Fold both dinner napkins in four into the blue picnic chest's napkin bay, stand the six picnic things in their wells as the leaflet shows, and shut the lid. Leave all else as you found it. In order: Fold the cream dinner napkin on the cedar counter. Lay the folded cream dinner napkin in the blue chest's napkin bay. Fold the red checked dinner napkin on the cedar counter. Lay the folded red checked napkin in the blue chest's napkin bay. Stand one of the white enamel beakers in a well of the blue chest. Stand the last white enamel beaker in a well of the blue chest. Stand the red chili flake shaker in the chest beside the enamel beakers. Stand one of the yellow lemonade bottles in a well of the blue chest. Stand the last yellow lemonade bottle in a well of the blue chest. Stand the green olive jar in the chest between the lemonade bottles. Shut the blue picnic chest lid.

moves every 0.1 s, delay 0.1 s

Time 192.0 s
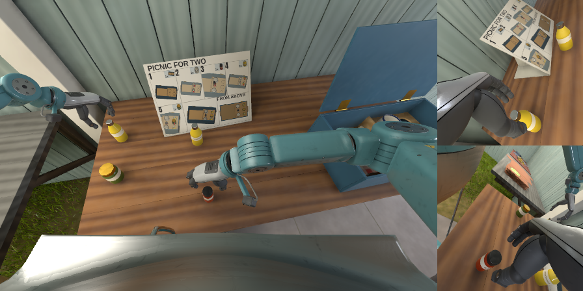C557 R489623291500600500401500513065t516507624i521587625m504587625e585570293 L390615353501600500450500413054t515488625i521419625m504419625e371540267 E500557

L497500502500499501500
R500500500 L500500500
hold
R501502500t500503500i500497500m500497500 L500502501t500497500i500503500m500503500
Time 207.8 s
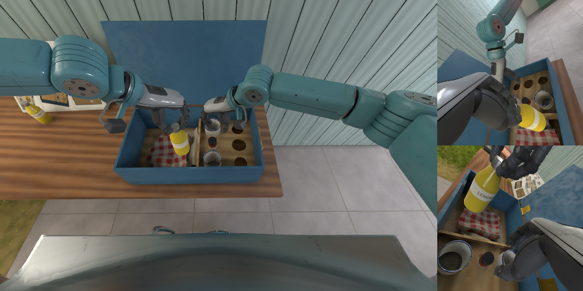C557 R498609339500600501413500549046t515516625i521577625m504577626e585557299 L471585320500600500418499443017t515471624i521438625m504440625e383524284 E500557

R553491495499502500500e543491477 L537501530
R553492495499503500500e541491475 L537501530501501500500
R552492495e539490472 L537501531501501499500
R552492494500502500500e536489470 L537501531501502499500
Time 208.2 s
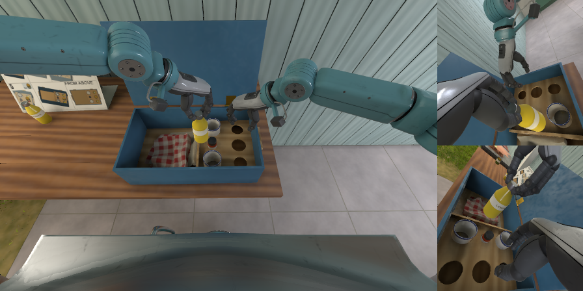C557 R519604337500600500415500552046t515516625i521577625m504577626e603553290 L486586333499600499417499445017t515471624i521438625m504440625e399524296 E500557

R553491494500502500500 L537501531
R553492494500502500500 L537501531500501500500
R553492495499502500500 L537501531500501500500
R552492495499502500500 L536502530501502500500
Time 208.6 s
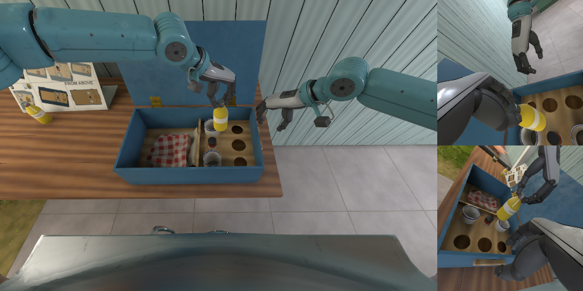C557 R541601335500600501416499555046t515516625i521577625m504577626e617548277 L501588346500600499416499446017t515471624i521438625m504440625e416527304 E500557

R548492495500502500500 L533506528t503489497
R541493496500502500500 L529512525501501499500
R527495497 L519526516
R513498499 L508537508e516521500
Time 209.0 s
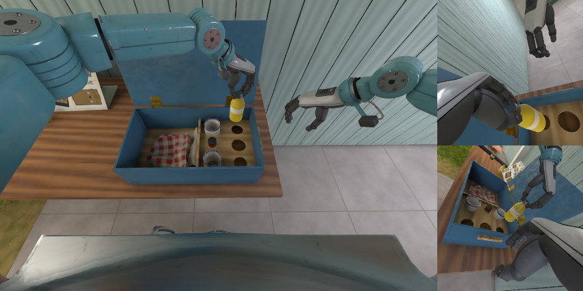C557 R561597333499600501418499557046t515516625i521577625m504577626e626545264 L516590358500600499414500448017t516471624i521438625m504440625e435533308 E500557

R504500500 L501535503
L499524502
L500513500
hold
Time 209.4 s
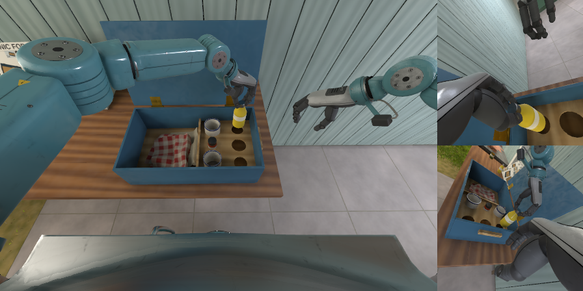C557 R565597332499600500418499557046t515516625i521577625m504577626e627544261 L518604360500600500414500449017t516471624i521438625m504440625e440541307 E500557

hold
hold
hold
hold
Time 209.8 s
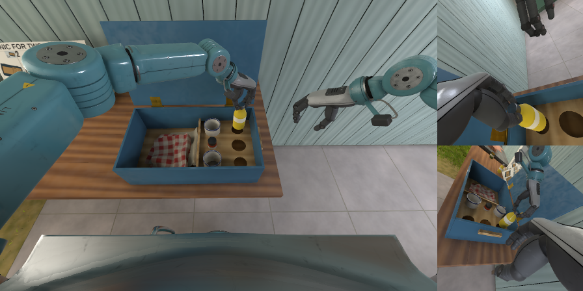C557 R565597332499600500418499557046t515516625i521577625m504577626e627544262 L518605360500600500414500448017t516471624i521438625m504440625e440542307 E500557

L499510503
L498521505
L499522503t500489497
L500514501
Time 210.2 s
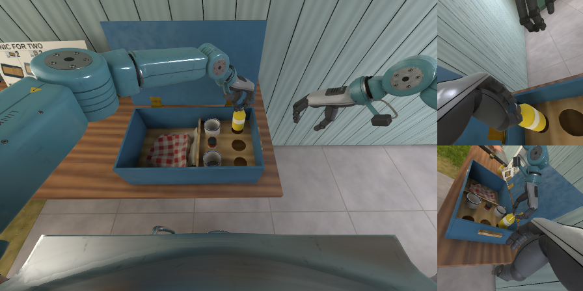C557 R565597332499600500418499557046t515516625i521577625m504577626e627544262 L518609361500600500414500448017t516471624i521438625m504440625e441545307 E500557

L500508500
L500505500
hold
hold
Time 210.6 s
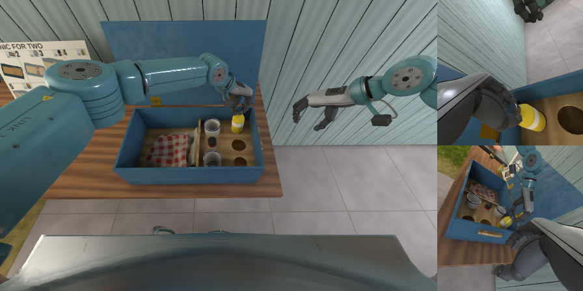C557 R565597332499600500418499557046t515516625i521577625m504577626e627544262 L518614362500600500414500448017t515471624i521438625m504440625e442548306 E500557

hold
L500505500
L500512500
L500520499
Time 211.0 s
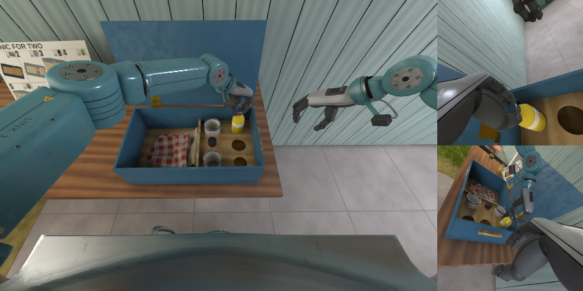C557 R565597332499600500418499557046t515516625i521577625m504577626e627544262 L518615362500600500414500448017t515471624i521438625m504440625e443549306 E500557

L500524500
L500520500
L500511500
L500504500
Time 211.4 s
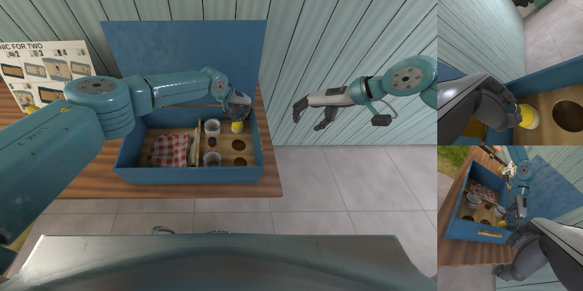C557 R565597332499600500418499557046t515516625i521577625m504577626e627544262 L518624361500600500414500448017t515471624i521438625m504440625e445555304 E500557

hold
hold
R500499500 Lt501494499i500505499m500501500
L500499500t500499500i500500501m500501500
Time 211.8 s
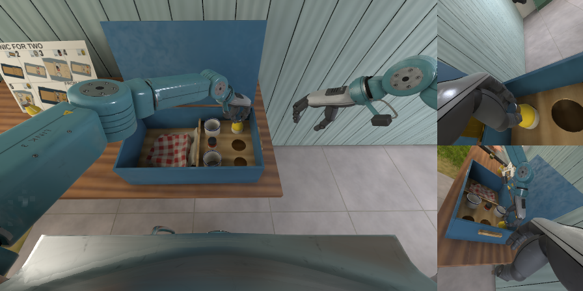C557 R565597332499600500418499557046t515516625i521577625m504577626e627544262 L518625361500600500414500448017t515471624i521438625m504440625e446555304 E500557

Lt500501500i500499500m500499500
L500499500t500501500i500498500m500498500
L500494500t500502500i500498499m500497500e499492502
L500486500t500503500i500497500m500497500
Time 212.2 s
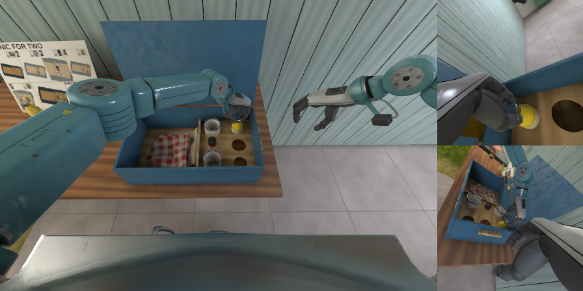C557 R565596332499600500418499557046t515516625i521577625m504577626e627544262 L518625361500600500414500448020t515473624i521437626m504439626e446555304 E500557

L500474500t500507500i500493500m500491500
R499500499 L498466499t500507500
R492501497 L489466491t500503500
R484501493 L478474482500499501500
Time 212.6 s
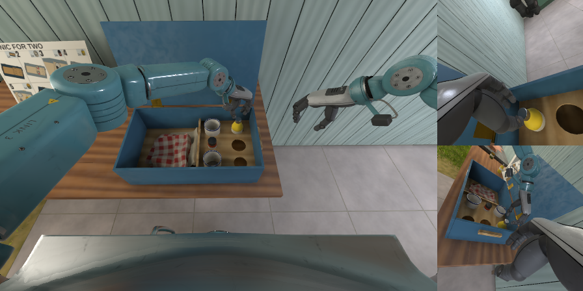C557 R565597332499600500418499557046t515516625i521577625m504577626e627544262 L517615361500600500414500448032t515478624i521431626m504431626e442548306 E500557

R476502490 L467483472t500498500e452474500
R472502489 L461490467499499500500e448477495
R471503488 L459494464499498500500t500499500e447481490
R471503488e495501511 L459494464e451486486
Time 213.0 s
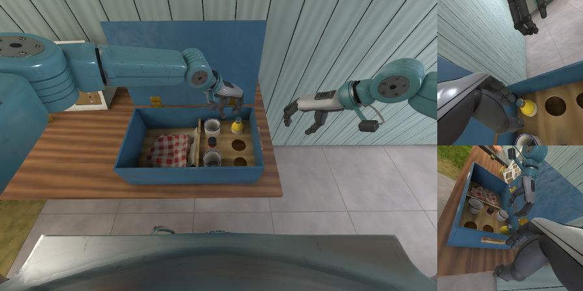C557 R556597329500600500418500557046t515516625i521577625m504577626e626545264 L505607351500600501415500447034t515478624i521429626m504429626e423537306 E500557

R471503488 L459494464499499500500e452490483
R471502488 L459494465499499500500e455492480
R471503487 L459494465499498500500
R471502487 L459494465
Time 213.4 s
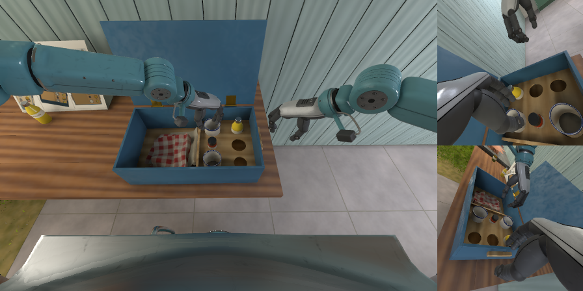C557 R544598324500600500418500557046t515516625i521577625m504577626e623546269 L488604336500600501416500445034t515478624i521429626m504429626e403532299 E500557

R471503488 L459494465499499501500
R472503489500500499500 L461495467499499501500
R479502491 L469496475499499501500
R486501494 L479498484
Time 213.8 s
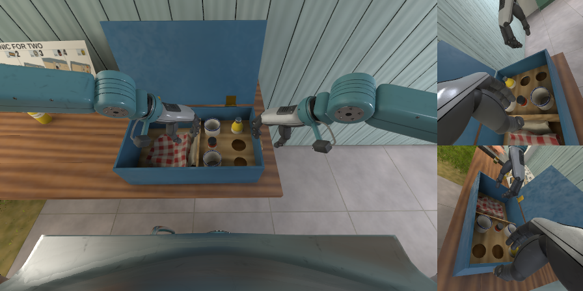C557 R532600319500600500418500557046t515516625i521577625m504577626e618549275 L471601321500600500418500443034t515478624i521429626m504429626e385531286 E500557

R494501497 L491499492
hold
L500500500
L499500500500499500500
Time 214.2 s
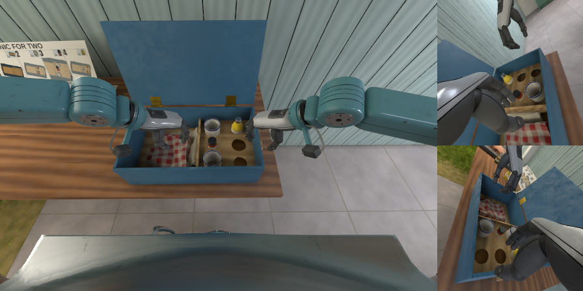C557 R528600317500600500418500558046t515516625i521577625m504577626e616551278 L466600317500600500418500443034t515478624i521429626m504429626e380531281 E500557

hold
hold
hold
B501503500
B502509501
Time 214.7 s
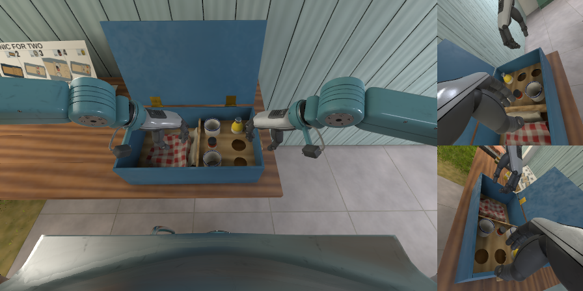C557 R528600317500600500418500557046t515516625i521577625m504577626e616551278 L465600317500600500418500442034t515478624i521429626m504429626e379531281 E500557

B504515503
B505521504
B507527504
B508533505
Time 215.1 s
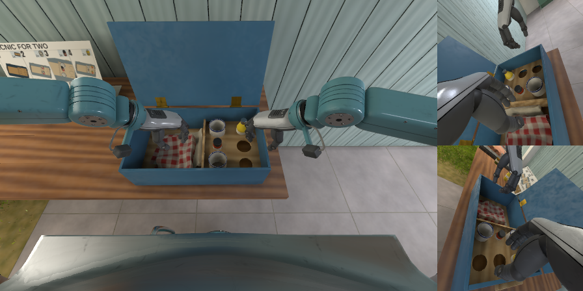C557 R528600317500600500418500557046t515516625i521577625m504577626e616551278 L465600317500600500418500442034t515478624i521429626m504429626e379531281 E500557

B509538506
B511543507
B512548507
B513552508
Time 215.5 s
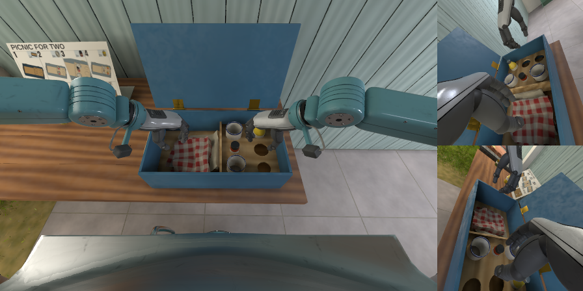C557 R528600317500600500418500557046t515516625i521577625m504577626e616551278 L465600317500600500418500442034t515478624i521429626m504429626e379531281 E500557

B514556509
B514560509
B515563509
R499500500 B516565510
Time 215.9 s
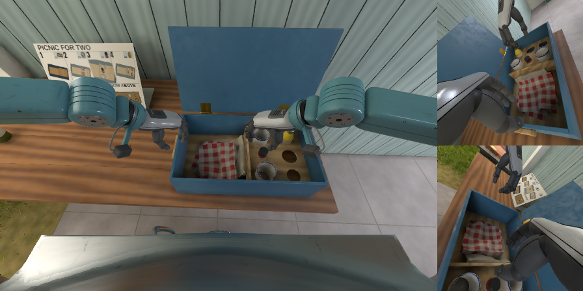C557 R528600317500600500418500557046t515516625i521577625m504577626e616551278 L465600317500600500418500442034t515478624i521429626m504429626e379531281 E500557

B516567511
B517569511
L500500500 B517570511
B517571511
